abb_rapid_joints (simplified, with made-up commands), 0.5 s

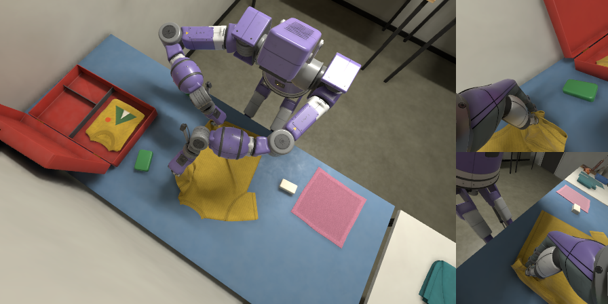R joints 104 68 -88 131 96 -71 -34, 320 -182 858, -10 -28 -95, -13 95 -27, 0, tips 15 41 125, 21 52 126, 4 49 126, -12 47 122. L joints 111 -6 -84 61 48 -67 67, 625 -176 914, 0 -14 -99, -99 14 -2, 0, tips 15 -40 124, 22 -51 126, 3 -48 126, -13 -47 122. Torso joints 381. Base. Camera 777 87 1899, -31 -11 -94, -53 84 8
T_ROB_R: MoveAbsJ [104.0,67.5,-87.7,130.8,95.6,-70.7,-34.5], v10, fine, tool0;
T_ROB_R: g_MoveTo 0.0;
T_ROB_R: Set_thumb [15.0,40.6,125.4];
T_ROB_R: Set_index [21.1,52.1,126.0];
T_ROB_R: Set_middle [3.8,49.2,125.9];
T_ROB_R: Set_ring [-12.3,47.0,122.0];
T_ROB_L: MoveAbsJ [111.4,-5.9,-83.9,60.6,48.4,-66.6,66.7], v10, fine, tool0;
T_ROB_L: g_MoveTo 0.0;
T_ROB_L: Set_thumb [15.0,-40.1,124.4];
T_ROB_L: Set_index [22.2,-51.2,125.9];
T_ROB_L: Set_middle [3.0,-47.7,125.5];
T_ROB_L: Set_ring [-12.8,-47.1,121.9];
Set_torso [380.7];
Set_base [0.0,0.0,0.0];

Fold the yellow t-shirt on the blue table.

T_ROB_R: MoveAbsJ [111.6,52.1,-91.8,128.7,93.1,-87.2,-14.0], v150, fine, tool0;
T_ROB_R: Set_thumb [18.0,67.6,113.9];
T_ROB_R: Set_index [19.2,37.0,119.5];
T_ROB_R: Set_middle [4.7,40.9,121.4];
T_ROB_R: Set_ring [-12.3,46.9,122.0];
T_ROB_L: MoveAbsJ [111.3,-5.9,-83.9,60.6,48.4,-66.5,66.7], v10, fine, tool0;
T_ROB_L: g_MoveTo 0.4;
T_ROB_L: Set_thumb [20.2,-78.6,102.3];
T_ROB_L: Set_index [17.9,-26.4,112.9];
T_ROB_L: Set_middle [5.6,-35.8,118.5];
T_ROB_L: Set_ring [-12.8,-47.5,121.5];
Set_base [-0.1,-0.1,0.0];
